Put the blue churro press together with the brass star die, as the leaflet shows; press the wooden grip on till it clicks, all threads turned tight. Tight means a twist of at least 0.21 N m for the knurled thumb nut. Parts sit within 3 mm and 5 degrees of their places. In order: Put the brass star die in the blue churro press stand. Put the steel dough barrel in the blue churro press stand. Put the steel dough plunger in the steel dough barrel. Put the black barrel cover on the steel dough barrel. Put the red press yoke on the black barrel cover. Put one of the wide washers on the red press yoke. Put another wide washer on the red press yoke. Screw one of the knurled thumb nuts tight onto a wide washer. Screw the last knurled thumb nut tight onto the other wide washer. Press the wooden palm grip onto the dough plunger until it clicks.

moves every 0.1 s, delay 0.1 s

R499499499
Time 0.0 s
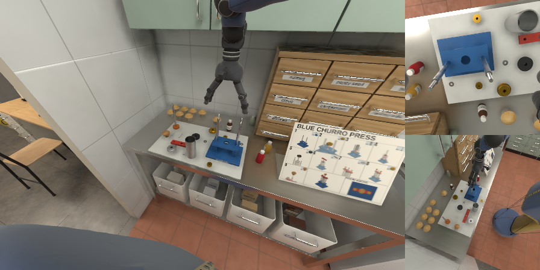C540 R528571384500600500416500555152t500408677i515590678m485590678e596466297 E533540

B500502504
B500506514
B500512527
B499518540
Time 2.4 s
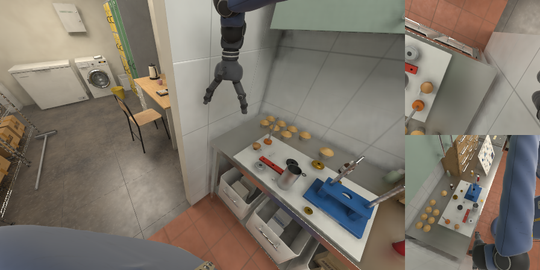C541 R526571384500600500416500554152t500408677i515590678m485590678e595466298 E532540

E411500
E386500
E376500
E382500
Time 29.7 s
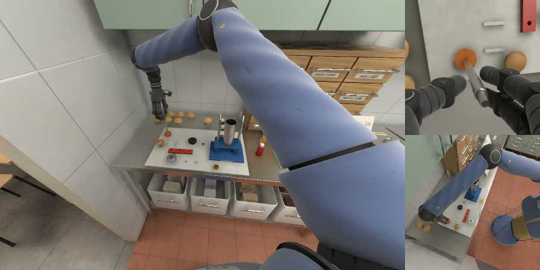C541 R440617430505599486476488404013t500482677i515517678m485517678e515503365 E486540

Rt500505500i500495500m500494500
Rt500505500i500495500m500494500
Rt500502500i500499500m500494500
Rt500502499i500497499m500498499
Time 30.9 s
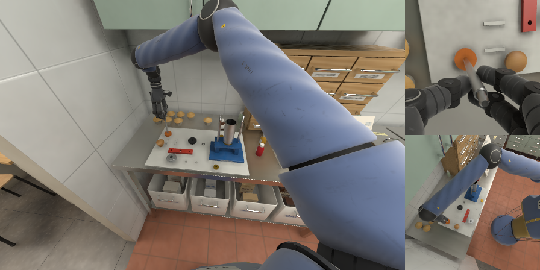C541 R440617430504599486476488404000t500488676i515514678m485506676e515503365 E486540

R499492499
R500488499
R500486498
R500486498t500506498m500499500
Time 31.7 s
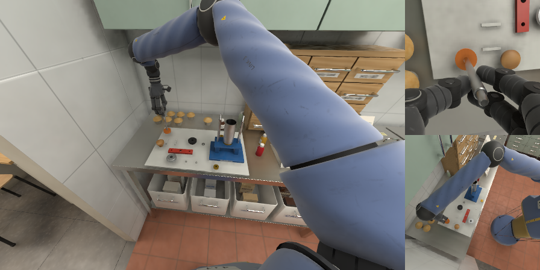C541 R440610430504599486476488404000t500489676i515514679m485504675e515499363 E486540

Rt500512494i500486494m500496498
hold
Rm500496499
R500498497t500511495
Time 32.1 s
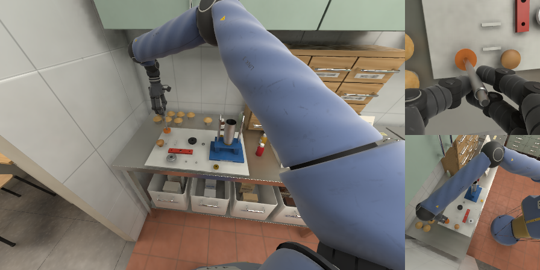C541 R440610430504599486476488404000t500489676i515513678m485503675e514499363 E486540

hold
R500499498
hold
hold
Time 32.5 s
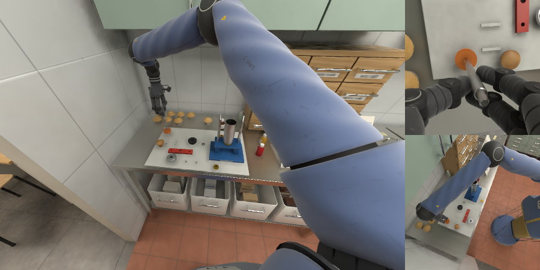C541 R440610430504599486476488404000t500489676i515513678m485502675e515499363 E486540

hold
R507496491
R514494483
R520493478
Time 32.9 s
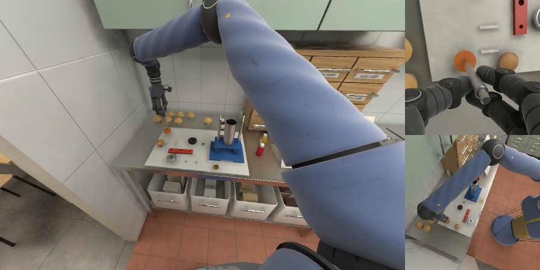C541 R443609427504599487476488404000t500489676i515513678m485502675e522496364 E486540

R523493474e531487502
R525492472
R526490471
R528489471
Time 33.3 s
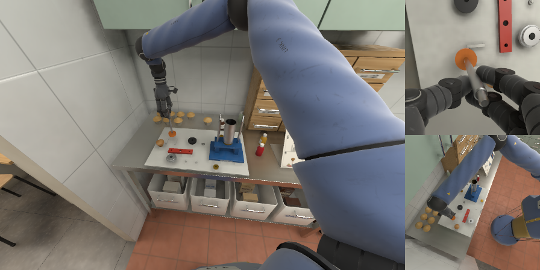C541 R454606415504599487476489404000t500489676i515513678m485502675e539489364 E486540

R529486471
R530483472
R531481474e533485493
R531479475e531484491
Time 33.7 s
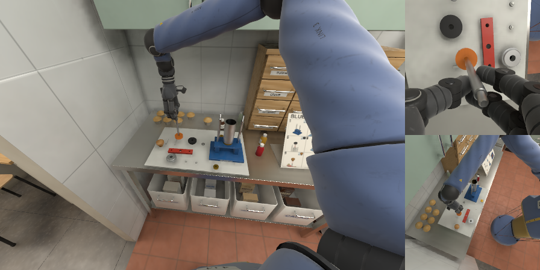C541 R465601405504599488476489404000t500489676i515513678m485502675e553484363 E486540

R531476476e531485490
R531475478i500485494e531486489
R531475480498500499500e530487488
R531474481e529487487
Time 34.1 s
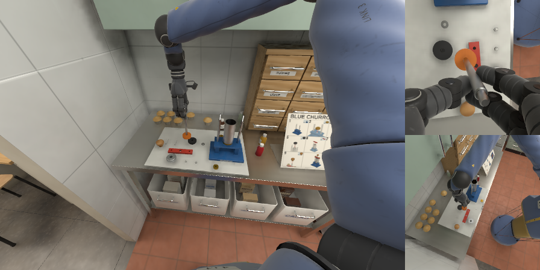C541 R480591396504599488476489404000t500489676i515513678m485502675e570476358 E486540

R531473482e529487485
R531473482e529487484
R531473482e529487483
R531472483
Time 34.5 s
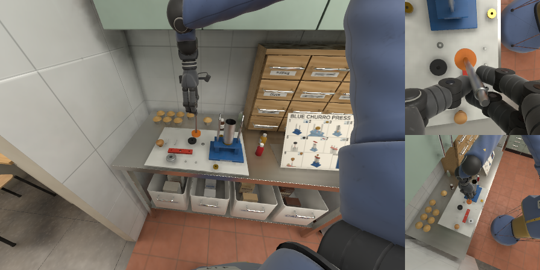C541 R494580388504599487476488404000t500489676i515513678m485502675e585470351 E486540

R532472483
R532472484
R532472485
R532472488e523489478
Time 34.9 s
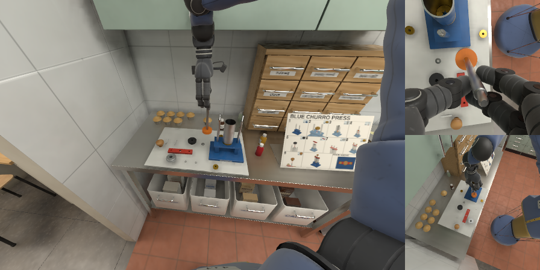C541 R508569381504599487476488404000t500489676i515513678m485502675e599465342 E486540

R533472491e520486475
R533472497e511475468
R533472504e501466462
R531474514e496474471
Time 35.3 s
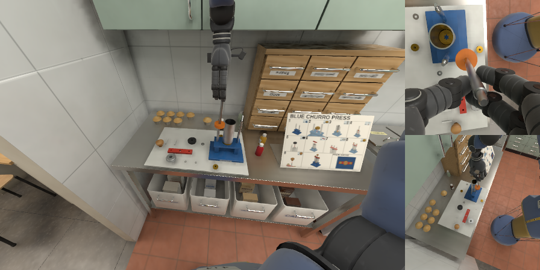C541 R523558379504599486476488404000t500489676i515513678m485502675e609458329 E486540

R528480521e495488487
R521490522
R515500518
R507507509
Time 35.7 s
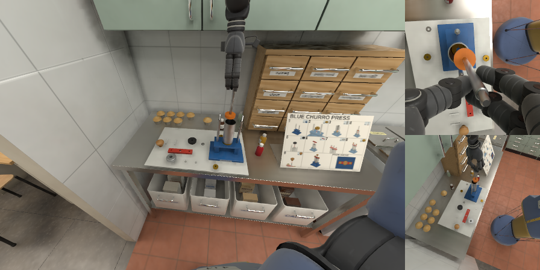C541 R535552389504599486476487404000t500489676i515513678m485502675e609451322 E486540

R501511500
R499512497
R499511498501500499500
R499506498
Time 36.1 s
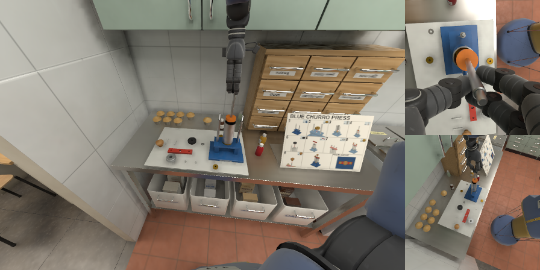C541 R536558389505599486476488404000t500489676i515513678m485502675e610453323 E486540

Rt500510496i500484493
hold
hold
hold
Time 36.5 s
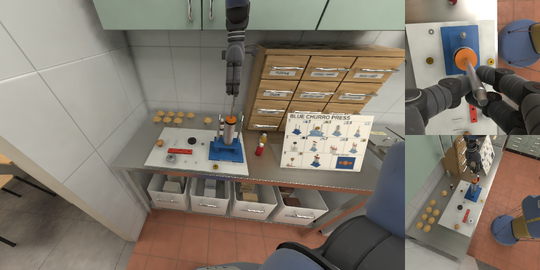C541 R536559389506599486476488404000t500489676i515513678m485502675e610454324 E486540

hold
R499498499
hold
hold
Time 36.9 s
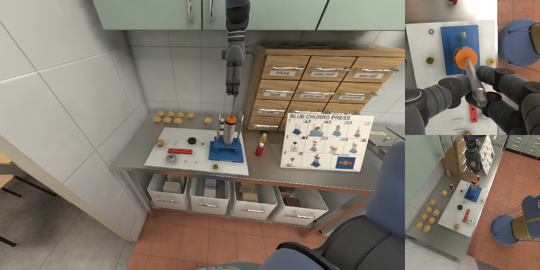C541 R536559389505599486476488404000t500489676i515513678m485502675e610454324 E486540

hold
hold
R499499498501500500500
R499500498
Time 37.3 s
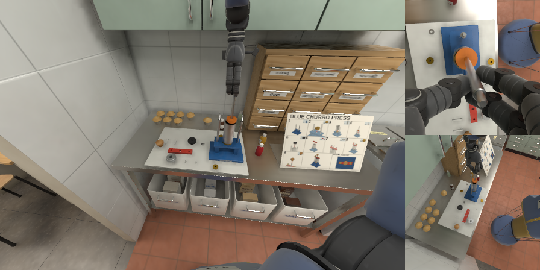C541 R536559389505599487476489404000t500489676i515513678m485502675e611454324 E486540

R500500498501500500500
R500500499
R499499499501500501500
hold
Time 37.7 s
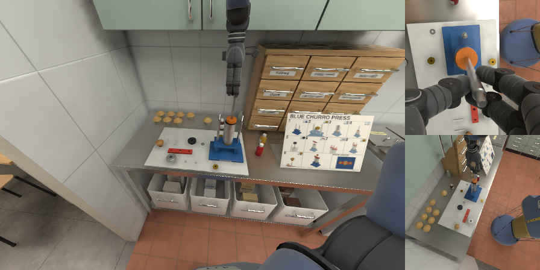C541 R536560389505599488476489404000t500489676i515513678m485502675e611455324 E486540

R499498498
hold
hold
hold
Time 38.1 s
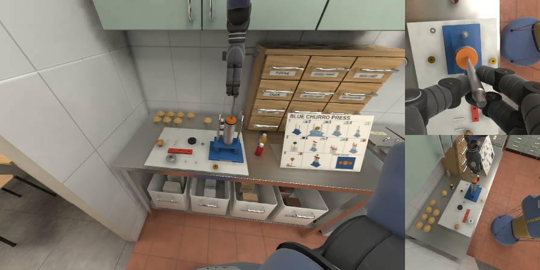C541 R536560389504599488476490403000t500489676i515513678m485502675e613455324 E486540

hold
R499498499
hold
hold
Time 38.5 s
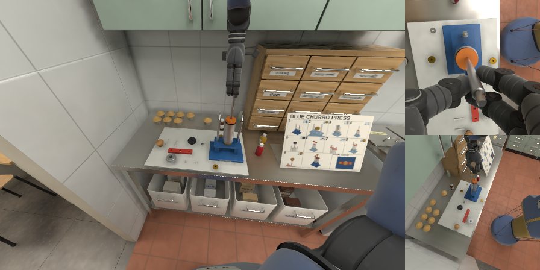C541 R536560390504599488476490403000t500489676i515513678m485502675e613455324 E486540

hold
R498501498
R497505498
R498507498
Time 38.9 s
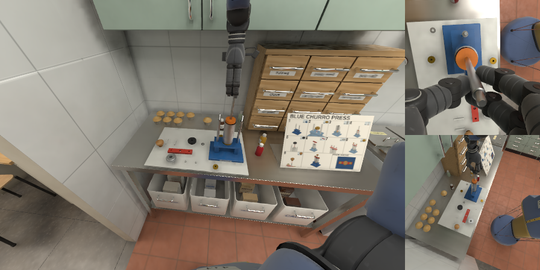C541 R536561389504599488476490403000t500489676i515513678m485502675e613455324 E486540

R499507498e500503503
R499503498
R499499498
hold
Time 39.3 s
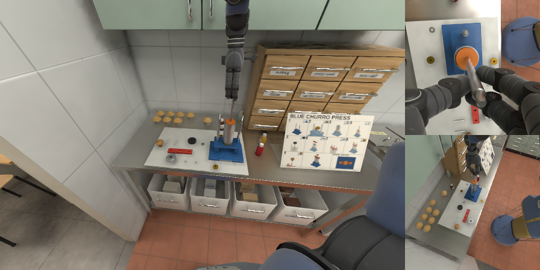C541 R536564389504599488476490403000t500489676i515513678m485502675e613456325 E486540

hold
R499508498
R499518498
R500528499
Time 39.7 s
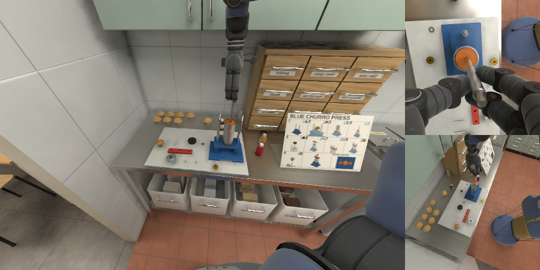C541 R536567389505599488476490403000t500489676i515513678m485502675e613457326 E486540

R500535500
R501538499e505518516
R500535498e504517515
R499526497e508522516
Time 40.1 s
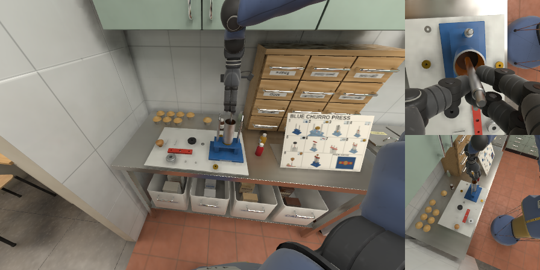C541 R536583390505599488476489404000t500489676i515513678m485502675e615464332 E486540

R499518497e511526516
R500511499e509520512
R500508499t500508497i500488495m500498499
R499504498t500503499i500496499m500499500
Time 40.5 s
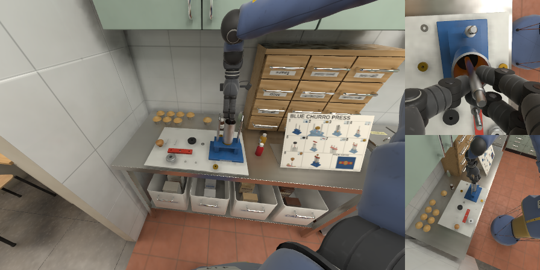C541 R536592389504599488476490403000t500489676i515513678m485502675e619473338 E486540

Rt500499500i500501500m500501500
Rt500498500i500502500m500502500
Rt500496500i500503500m500504500
Rt500495500i500504500m500505500
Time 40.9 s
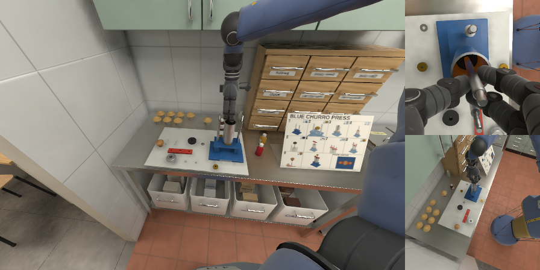C541 R536592389504599488476490403000t500487676i515516679m485503675e619473339 E486540

Rt500490500i500509499m500514501
Rt500493500i500506499m500514502
Ri500503499m500512502
Rm500507502
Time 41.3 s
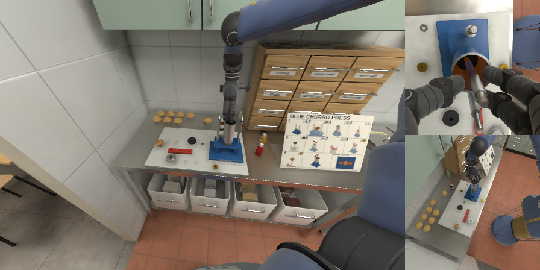C541 R536592389504599488476490403019t500478676i515522678m485517677e619473339 E486540

Ri500499500
Rm500502501
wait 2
R499487498t500497500i500502500m500503500
R499475498
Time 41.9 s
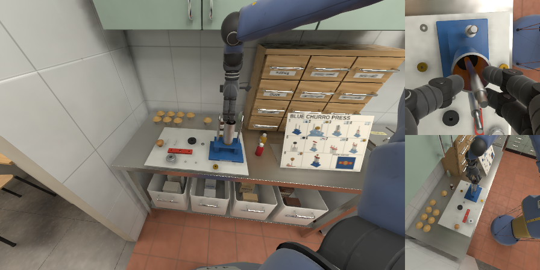C541 R536592389504599488476490404020t500478676i515521678m485520678e619473338 E486540

R499464499m500503500
R498459499e494482487
R496463498e492482488
R493473497501499499500t500495500i500505500m500505500
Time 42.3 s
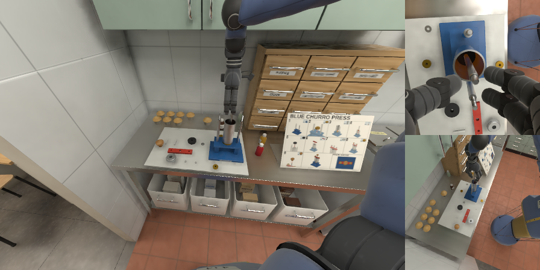C541 R536578389504599489476490403026t500475676i515523678m485523678e618467333 E486540

R482489496501498500500t500487500i500513500m500513500
R470505495502498501500t500479500i500521500m500521500
R463518499502497501500i500518500m500518500
R460524503502497501500t500489500e475509522
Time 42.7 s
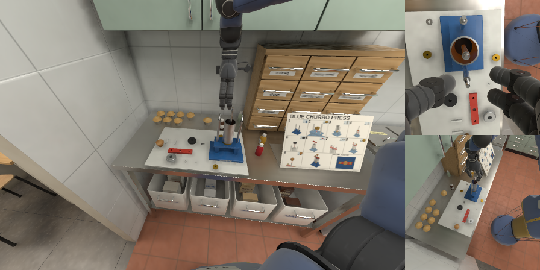C541 R529573388504600491478492403047t500464676i515534678m485534678e613464334 E486540

R459530507502497501500e473511524
R461533509503497502500e474516527
R466538512503498502500e477521528
R470541514503498502500e477524527
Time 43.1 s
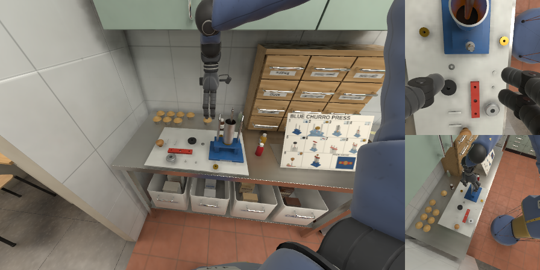C541 R510588392503600494483495402069t500453676i515545678m485545678e598470347 E486540

R472543515e477525527
R473543516502498502500e477526526
R474543518503498502500e477527525
R475542520503498502500e476528524
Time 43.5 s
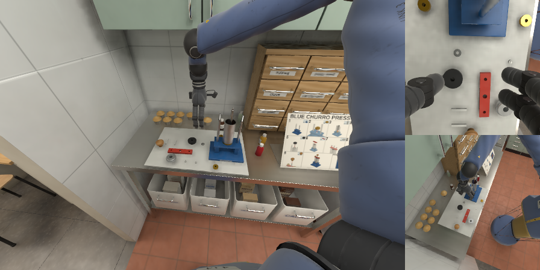C541 R499605399502600496486496401069t500453676i515545678m485545678e588478355 E486540

R476542521503498501500e475530523
R478543521503498501500
R483545516e488545525
R489544511502499501500e496546523
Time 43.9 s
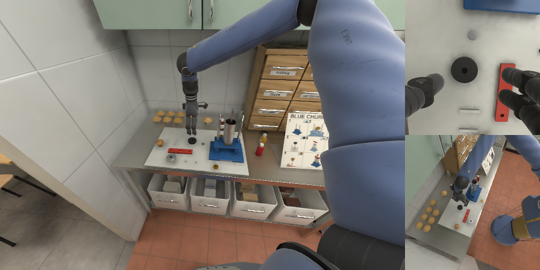C541 R488624408501600498489498401069t500453676i515545678m485545678e576490365 E486540

R495536506e502540517
R498523501e507533512
R500511498e507521507
hold
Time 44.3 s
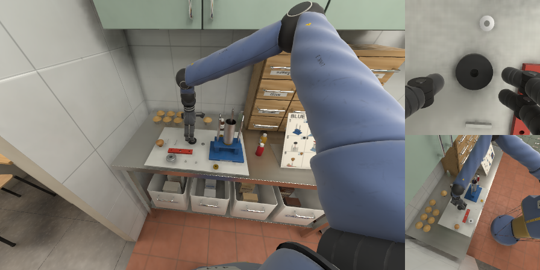C541 R485641411501600499489499401069t500453676i515545678m485545678e576508373 E486540

hold
hold
R499509499t500501500m500499500
R500517499t500504500i500497500m500497500
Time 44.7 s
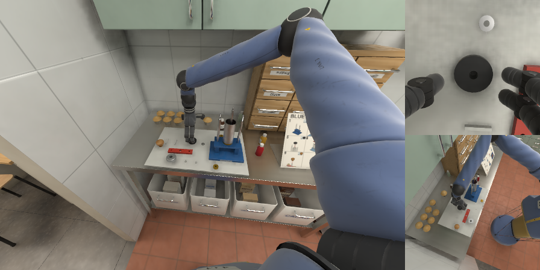C541 R485642411500600500489500401069t500453676i515545678m485545678e576509374 E486540

R500518499t500503500
R500513499t500505500i500495500m500495500
R500507498t500505500i500495500m500495500
Rt500505500i500495500m500495500
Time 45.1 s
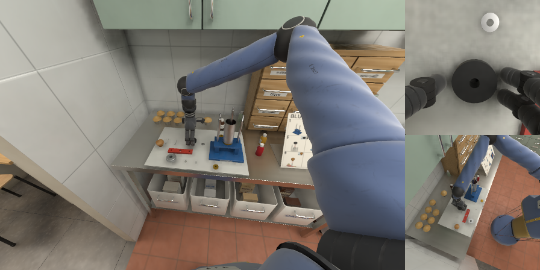C541 R485649411501600500489500401062t500457677i515542678m485542678e575513375 E486540

Rt500505500i500495500m500495500
Rt500505500i500496500m500495500
Rt500505500i500496500m500495500
Rt500505500i500496500m500495500
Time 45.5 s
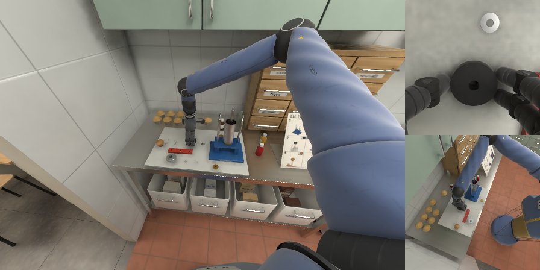C541 R485649411500600500489500401052t500462677i515537678m485537678e575513375 E486540

Rt500499500i500496500m500499500
Rt500507498i500496499m500495498
Rt500514496i500490498m500489497
Rt500522493i500486496m500485496
R499497499t500520494
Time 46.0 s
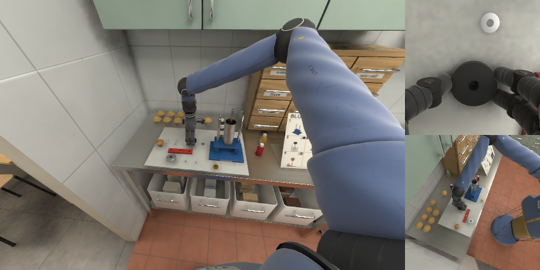C541 R485649411500600500489500401047t500465676i515534678m485535678e575513375 E486540

R499492499i500486497m500484497
R499484498t500519495
R500474497e504486495
R503465496m500484496e507480492
